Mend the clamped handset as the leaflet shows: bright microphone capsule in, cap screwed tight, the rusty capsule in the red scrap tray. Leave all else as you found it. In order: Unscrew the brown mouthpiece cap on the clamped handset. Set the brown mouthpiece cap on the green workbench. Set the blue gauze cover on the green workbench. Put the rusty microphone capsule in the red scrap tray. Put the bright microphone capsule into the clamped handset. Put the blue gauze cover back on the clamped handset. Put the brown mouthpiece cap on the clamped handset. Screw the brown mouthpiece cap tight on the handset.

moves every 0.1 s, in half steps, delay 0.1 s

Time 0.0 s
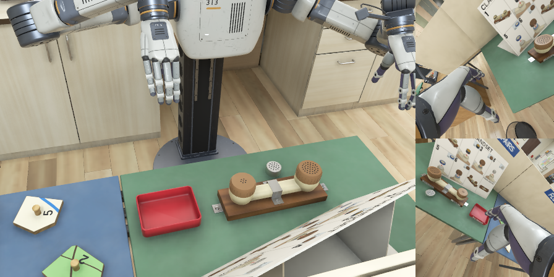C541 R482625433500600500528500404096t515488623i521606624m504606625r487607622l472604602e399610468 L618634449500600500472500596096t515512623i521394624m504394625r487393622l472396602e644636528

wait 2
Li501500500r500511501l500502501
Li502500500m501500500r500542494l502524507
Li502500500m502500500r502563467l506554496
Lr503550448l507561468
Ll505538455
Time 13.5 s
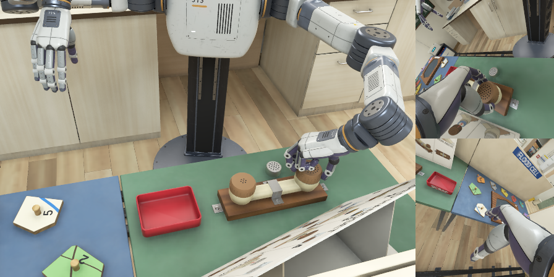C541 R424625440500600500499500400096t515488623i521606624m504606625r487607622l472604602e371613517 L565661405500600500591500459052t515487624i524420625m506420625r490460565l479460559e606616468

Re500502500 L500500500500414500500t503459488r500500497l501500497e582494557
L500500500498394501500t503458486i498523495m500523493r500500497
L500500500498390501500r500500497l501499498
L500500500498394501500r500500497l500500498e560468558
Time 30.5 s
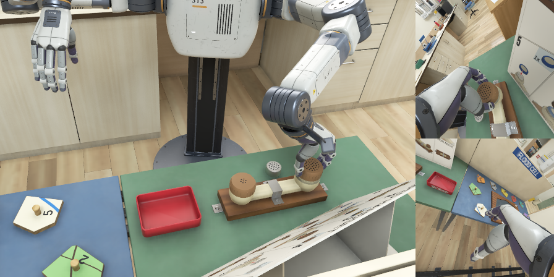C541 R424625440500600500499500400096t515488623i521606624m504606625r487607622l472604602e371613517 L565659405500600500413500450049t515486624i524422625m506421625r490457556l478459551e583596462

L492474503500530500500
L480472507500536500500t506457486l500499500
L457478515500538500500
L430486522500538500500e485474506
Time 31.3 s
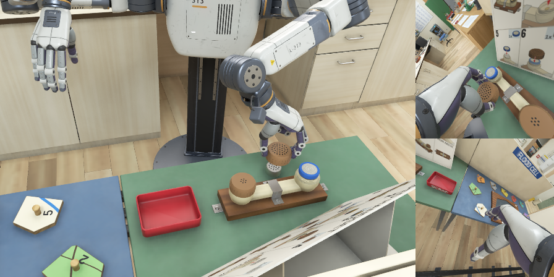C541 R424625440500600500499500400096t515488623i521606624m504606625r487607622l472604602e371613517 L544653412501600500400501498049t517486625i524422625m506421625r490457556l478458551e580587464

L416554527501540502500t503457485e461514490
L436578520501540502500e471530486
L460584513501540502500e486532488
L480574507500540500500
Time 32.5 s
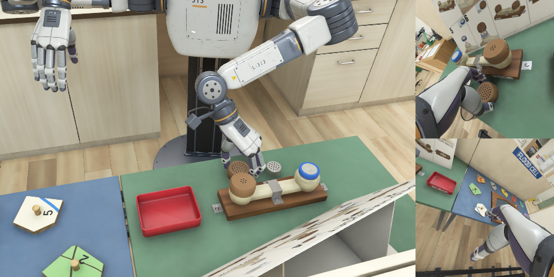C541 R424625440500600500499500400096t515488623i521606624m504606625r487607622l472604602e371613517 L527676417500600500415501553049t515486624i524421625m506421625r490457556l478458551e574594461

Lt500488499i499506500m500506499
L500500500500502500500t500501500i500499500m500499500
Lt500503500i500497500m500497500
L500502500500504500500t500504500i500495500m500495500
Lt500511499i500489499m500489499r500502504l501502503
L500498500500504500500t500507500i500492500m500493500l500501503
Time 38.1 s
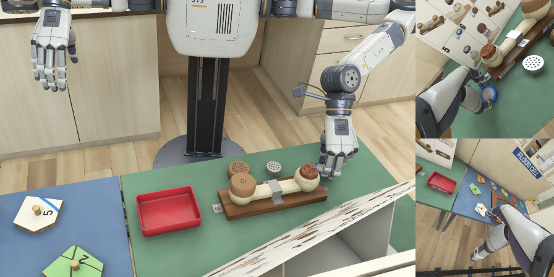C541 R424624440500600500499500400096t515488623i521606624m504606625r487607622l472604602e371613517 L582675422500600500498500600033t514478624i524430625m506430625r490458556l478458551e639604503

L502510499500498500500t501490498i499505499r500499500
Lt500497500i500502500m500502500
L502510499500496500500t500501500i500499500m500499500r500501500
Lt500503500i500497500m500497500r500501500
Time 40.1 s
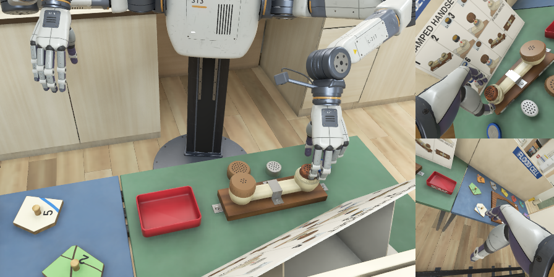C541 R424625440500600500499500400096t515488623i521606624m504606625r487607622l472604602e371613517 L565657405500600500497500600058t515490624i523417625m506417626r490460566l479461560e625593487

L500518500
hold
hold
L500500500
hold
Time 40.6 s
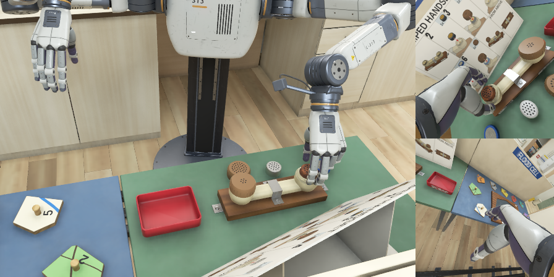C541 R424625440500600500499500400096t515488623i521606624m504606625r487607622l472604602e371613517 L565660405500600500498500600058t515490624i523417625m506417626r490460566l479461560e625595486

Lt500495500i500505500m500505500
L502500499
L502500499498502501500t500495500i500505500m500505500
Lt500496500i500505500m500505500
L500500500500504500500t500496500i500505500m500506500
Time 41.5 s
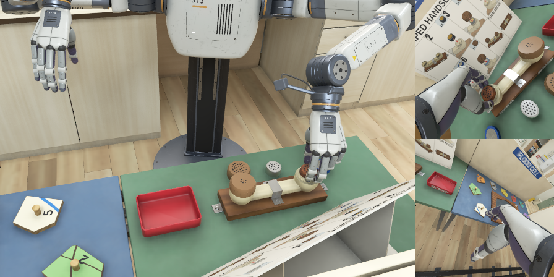C541 R424625440500600500499500400096t515488623i521606624m504606625r487607622l472604602e371613517 L565660405500600500501500600037t515481624i523428625m506429626r490460566l479461560e625595486

Lt499500500i500505500m500501500
L500500500500502500500t500497500i500502500m500503499
L500500500500502500500t500489498i500504499m500505498r500500498l500499498
L501494502500504500500t501483496i499506498m500508497r500500497l501500497
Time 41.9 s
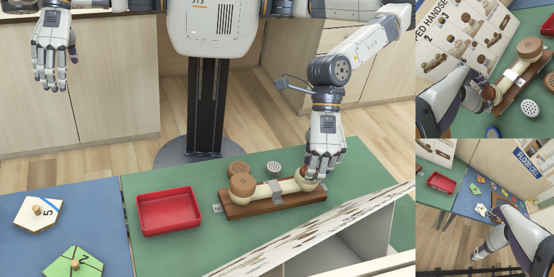C541 R424625440500600500499500400096t515488623i521606624m504606625r487607622l472604602e371613517 L565660405500600500503500600034t515480625i524431626m506431626r490460566l479461560e625596486

L501482502500504500500t501487497i499505498m500506497r500500497l501499497
L489470498500506500500t501487497i499507498m499508497r500500497l501499497
L470464492500510500500r500500497e483480490
L442468484500514500500m500508498r500500497l500500498e464478474
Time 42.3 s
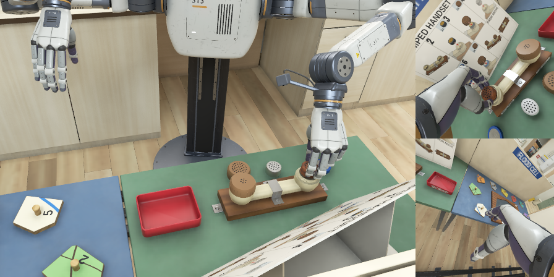C541 R424625440500600500499500400096t515488623i521606624m504606625r487607622l472604602e371613517 L565658405500600500505500600031t515478624i524431625m507432625r490460563l479460557e626595487

L415476476500518500500r500500497l500500498e446480457
L394484471500520500500e432486448
L386490470500522500500i499506499r500499497l500499498e425492445
L384494471500524500500e420498446
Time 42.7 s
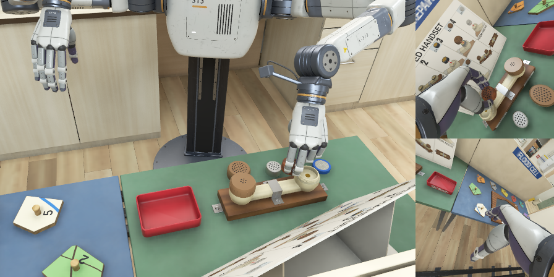C541 R424625440500600500499500400096t515488623i521606624m504606625r487607622l472604602e371613517 L550652400500600500517500599031t515479624i524432625m507432626r490460559l479460554e616591479

L384496471500524500500e417504448
L386498470498524501500t501485497r500499498l500499498e415512452
L385502468498526501500t501486498e411516457
L383504469498526501500t502485497i499507498m499508497r500499499e405520459
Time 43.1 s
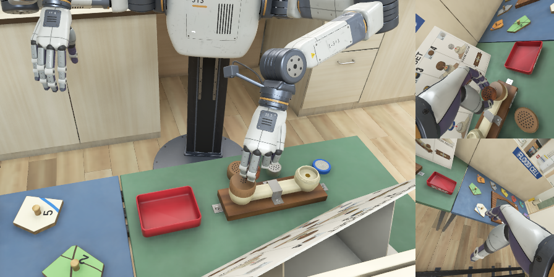C541 R424625440500600500499500400096t515488623i521606624m504606625r487607622l472604602e371613517 L529651395501600500531499595031t515479624i524432625m507432626r490459557l478459552e599591469

L383506469500524500500t502483496i499508498m499509497r499498499e403524466
L386514470500522500500t502481496i499509498m500510497e398532469
L389524470498520501500m500510497e394540474
L401536474498518501500e401546481
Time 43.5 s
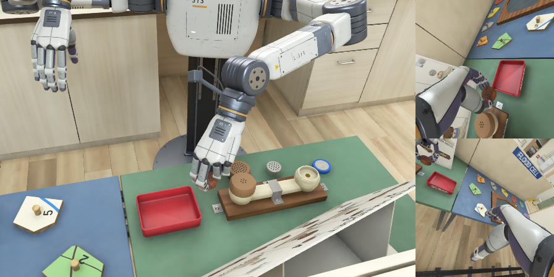C541 R424625440500600500499500400096t515488623i521606624m504606625r487607622l472604602e371613517 L503652387500600501549499587031t516478624i524432625m506432626r490457556l478458551e579596461

L419548479498516501500e413548488
L448552485498512501500
L477546492498508501500
L496528498
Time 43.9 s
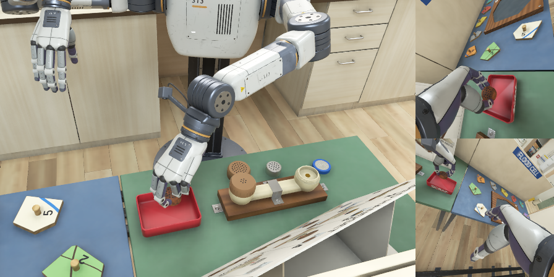C541 R424625440500600500499500400096t515488623i521606624m504606625r487607622l472604602e371613517 L486661383500600500559499581031t516478625i524432625m506432626r489457555l478458551e562606458

L500514500t501487497i499506498m500507497
hold
L500500500
Li499506499m500507498
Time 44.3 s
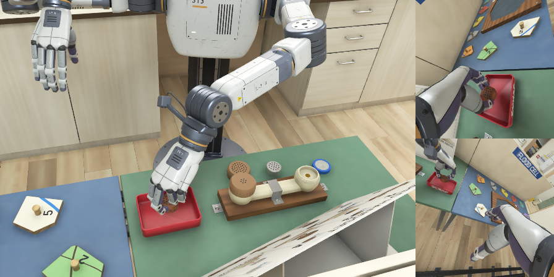C541 R424625440500600500499500400096t515488623i521606624m504606625r487607622l472604602e371613517 L486665383500600500560500580031t516479625i524432625m506433625r489457555l478458551e561608457

L501500502
L500506507500502500500
L501514512
L501528509500504500500
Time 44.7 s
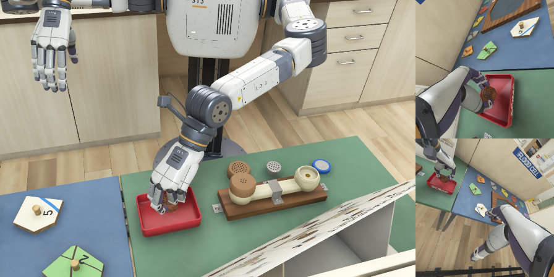C541 R424625440500600500499500400096t515488623i521606624m504606625r487607622l472604602e371613517 L486665383500600500560500580031t516478624i524432625m506432626r489457555l478458551e562608457

L501538504500504500500
L501538502502504499500
L500528500
L500514500500502500500
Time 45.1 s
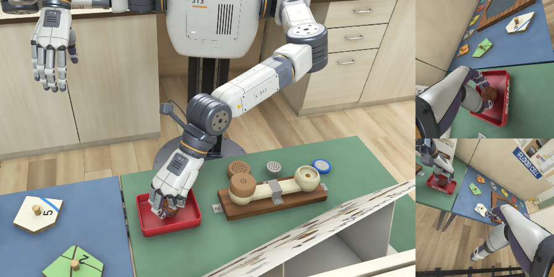C541 R424625440500600500499500400096t515488623i521606624m504606625r487607622l472604602e371613517 L486672384500600500562500578031t516478624i524432625m506432626r489457555l478458551e563612457

hold
hold
hold
Lt500493499i499503499m500504499
L500502500500502500500t500499500i500500501m500501500
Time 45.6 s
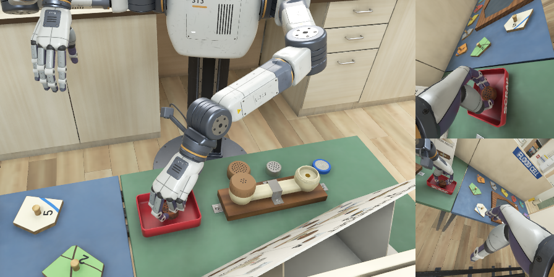C541 R424625440500600500499500400096t515488623i521606624m504606625r487607622l472604602e371613517 L486674384500600500563500578031t516478624i524432625m506432626r489457555l478458551e563613457

Lt500502500i500498500m500498500
L500502500500504500500t500504500i500496500m500496500
Lt500510499i500488499m500487499r500501502l500501501
L500498500500502500500t500510500m500487500r501504503l501503503
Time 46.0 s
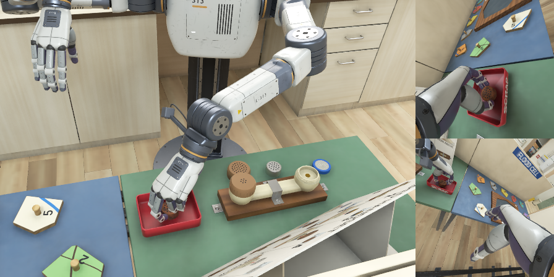C541 R424625440500600500499500400096t515488623i521606624m504606625r487607622l472604602e371613517 L486674384500600500565500576038t516482625i524429626m506429626r489457556l478458551e563613457

L500486500500502500500t500504500m500492500r500501505l500501504
L500472500t499500500i500498500r500501504l501501503
L504452502500502500500r500500506l501501506e510470503
L515436507500504500500r500501505e521460502
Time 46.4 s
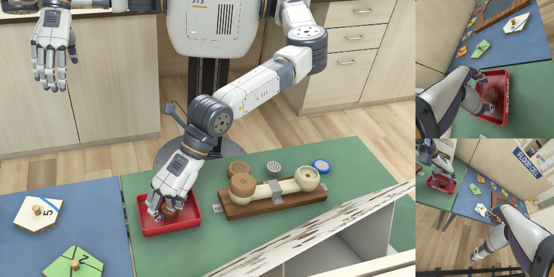C541 R424625440500600500499500400096t515488623i521606624m504606625r487607622l472604602e371613517 L486670384500600500565500576054t515488624i524419625m506418626r490459561l478460555e563613457

L538430520500504500500t500499500r500500504e551454503
L563436534500504500500r500500502e582452509
L585450545500506500500
L596466553501506502500
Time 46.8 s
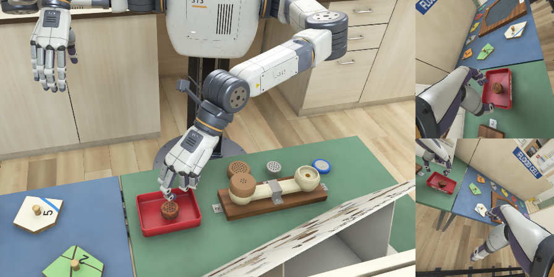C541 R424625440500600500499500400096t515488623i521606624m504606625r487607622l472604602e371613517 L493658388500600499567500574054t515487624i524419625m506418626r490460566l479461559e573604458

L601480556503506500500
L603490557502506499500e612488538
L603496557502508499500e608490546
L603502557502508499500
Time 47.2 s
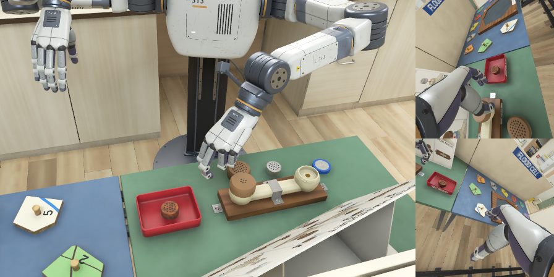C541 R424625440500600500499500400096t515488623i521606624m504606625r487607622l472604602e371613517 L515653401500600499571500571053t515487624i524419625m506418626r490460566l479461559e596599465

L603508557503506500500
L602514555503506500500
L601524554502506499500
L594536551502506499500e581522567
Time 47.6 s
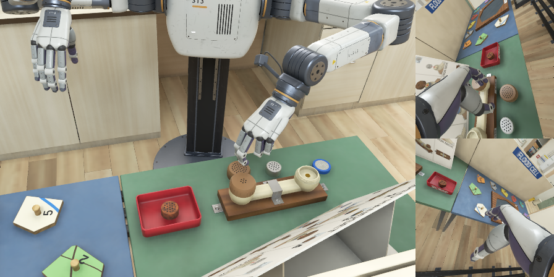C541 R424625440500600500499500400096t515488623i521606624m504606625r487607622l472604602e371613517 L535655412500600500574500568053t515487624i524419625m506418626r490460566l479461559e616601476

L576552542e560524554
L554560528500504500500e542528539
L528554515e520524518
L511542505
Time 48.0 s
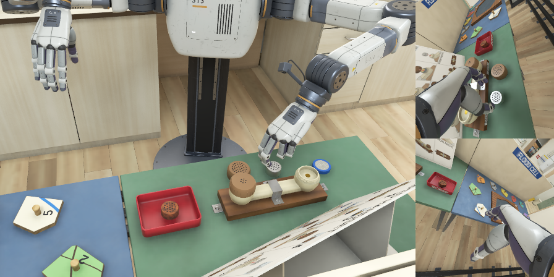C541 R424624440500600500499500400096t515488623i521606624m504606625r487607622l472604602e371613517 L549665420500600499576500565053t515487624i524419625m506418626r490460566l479461559e629606488

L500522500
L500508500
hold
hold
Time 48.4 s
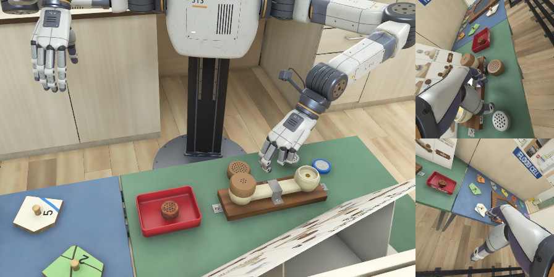C541 R424625440500600500499500400096t515488623i521606624m504606625r487607622l472604602e371613517 L549669420500600499576500565053t515487624i524419625m506418626r490460566l479461559e630608488

hold
L509498506t500501500i500499500m500499499
L519498513501502502500
L536498526m500499500
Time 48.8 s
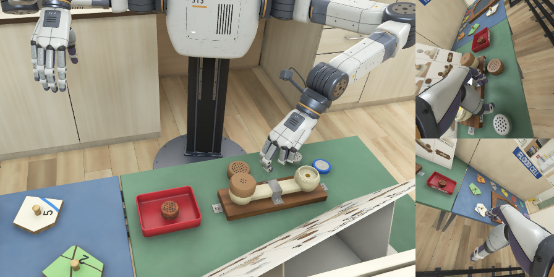C541 R424625440500600500499500400096t515488623i521606624m504606625r487607622l472604602e371613517 L550669421500600500576500565054t515488624i524419625m506418625r490460566l479461559e630608489

L544502535t500501500
L542512532
L530522523
L515530511502500499500
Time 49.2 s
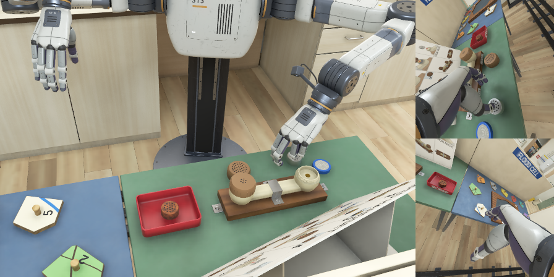C541 R424624440500600500499500400096t515488623i521606624m504606625r487607622l472604602e371613517 L558670427499600500576501565055t515488624i524418625m506417625r490460566l479461559e636610497

L506528505
L501518502
hold
hold
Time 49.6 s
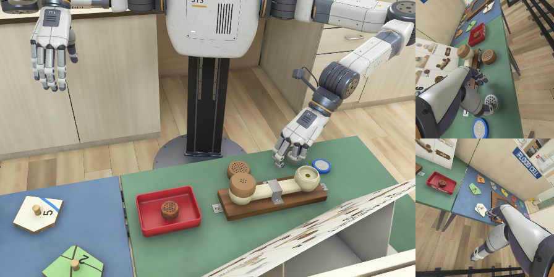C541 R424624440500600500499500400096t515488623i521606624m504606625r487607622l472604602e371613517 L559672428500600500576500564057t514489624i524418625m506417625r490460566l479461559e637611498

hold
Lt501498501
hold
L502510499
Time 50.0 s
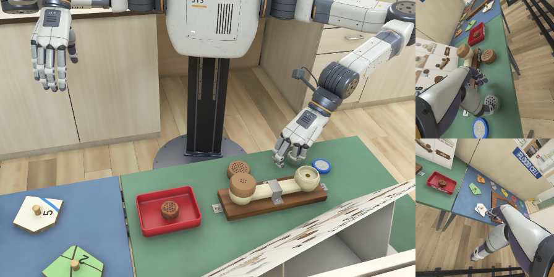C541 R424625440500600500499500400096t515488623i521606624m504606625r487607622l472604602e371613517 L559672428501600501576499564057t514490624i524418625m506417625r490460566l479461559e637611498

L502500499t501497501
L508490504
L519482513t501498500
L525488522t500500499e517492532
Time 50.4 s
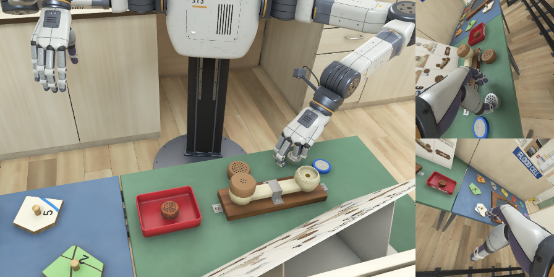C541 R424625440500600500499500400096t515488623i521606624m504606625r487607622l472604602e371613517 L560672429501600501576499564055t515488625i524418625m506417625r490460566l479461559e638611499

L525508522t500501499e515498528
L516526513
L508532504
L501524502500500500500
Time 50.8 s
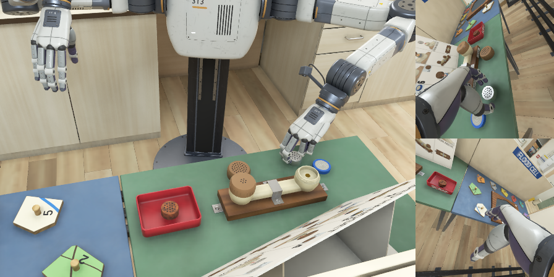C541 R424625440500600500499500400096t515488623i521606624m504606625r487607622l472604602e371614517 L564673432500600500576500565055t515488624i524418625m506417625r490460566l479461559e640611504

hold
hold
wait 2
L499498496500498500500t500495500i500505500m500505500
L498496494
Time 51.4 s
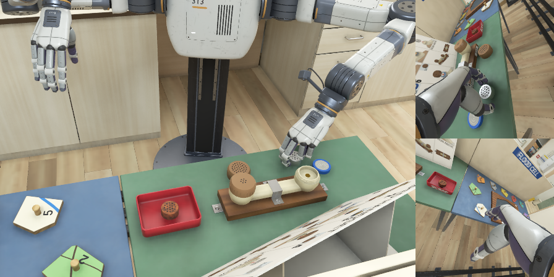C541 R424625440500600500499500400096t515488623i521606624m504606625r487607622l472604602e371614517 L564675433500600500576500565056t515488624i524418625m506417625r490460566l479461559e641612504

L498496494500496500500t500495500i500505500m500505500
Lt500496500i500505500m500505500
L500500500500496500500t500496500i500505500m500505500
Li500505500m500505500
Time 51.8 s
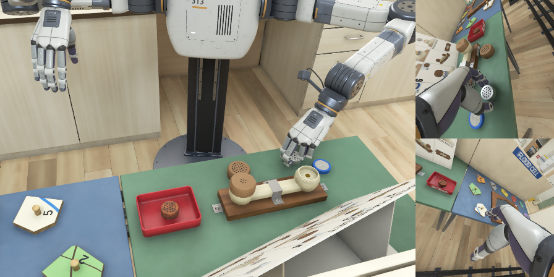C541 R424625440500600500499500400096t515488623i521606624m504606625r487607622l472604602e371614517 L564675432500600500575500566045t515484624i524424625m506423625r490460566l479461559e640612504

Lt499496500i500505500m500505500
L500500500500498500500i500505500m500505500
L500500500500496500500t500496500i500505500m500505500
L500498500500496500500t500499500i500501500m500501500
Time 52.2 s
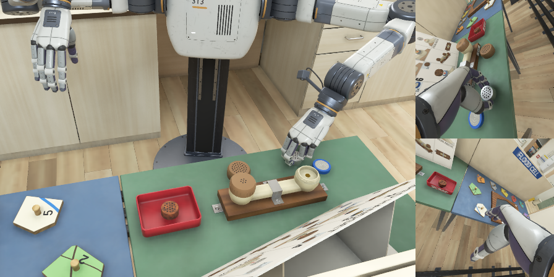C541 R424625440500600500499500400096t515488623i521606624m504606625r487607622l472604602e371614517 L564675432500600500574500567034t515479624i524430625m506430626r490460566l479461559e640612504

L500488500500494500500t501493499i499502499m500503499r500500499
L500470500500492500500t501486497i499505498m500505497r500500497l500500498
L500442497500486500500t502482496i499508498m500508497l501500497
L499420491500482500500r500500497
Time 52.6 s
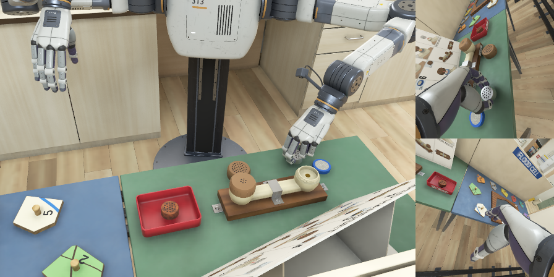C541 R424625440500600500499500400096t515488623i521606624m504606625r487607622l472604602e371614517 L564672432500600500571500570032t515478624i524431625m506431625r490460565l479461559e641611504

L499412471500478500500t501483496i499509498m499509497r500500497l501499497
L500420448500474500500r500500497
L503446420500472500500r500500497l500500498e468464454
L503474403500472500500r500499497l500500498
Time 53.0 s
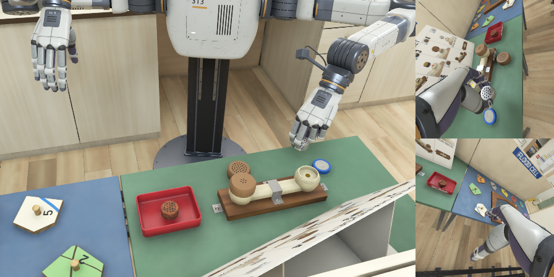C541 R424624440500600500499500400096t515488623i521606624m504606625r487607622l472604602e371614517 L564656426500600500560500580031t515478624i524432625m506431625r490460561l479460555e639606502

L503494403499476498500
L503506417499478498500
L502516450500484500500m500508498r500499498l500499498
L501522477500488500500
